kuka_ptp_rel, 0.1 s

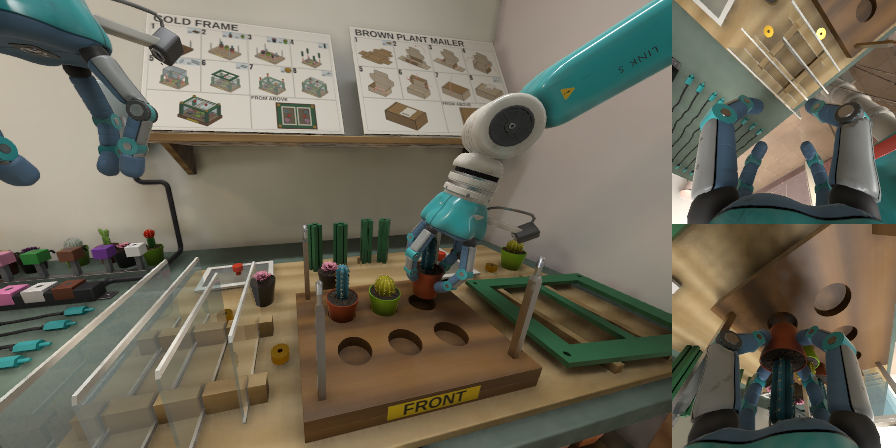R joints 101 66 -116 115 -84 39 138, 439 -230 935, 14 24 -96, -24 95 20, 41, tips 0 -28 123, 26 0 123, 0 27 122, -28 0 123. L joints 101 54 -76 111 -71 89 -12, 393 140 1103, 0 0 -100, 0 -100 0, 63, tips 0 39 123, 38 0 123, 0 -38 123, -38 0 123. Torso joints 470. Base. Camera 168 -21 1109, 93 -22 -29, -23 -97 0

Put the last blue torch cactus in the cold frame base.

R: PTP_REL {A1 -0.23, A2 -0.15, A3 -0.01, A4 -0.23, A5 -0.08, A6 -0.14, A7 -0.06}
R: GRIP(26.4)
L: GRIP(63.4)
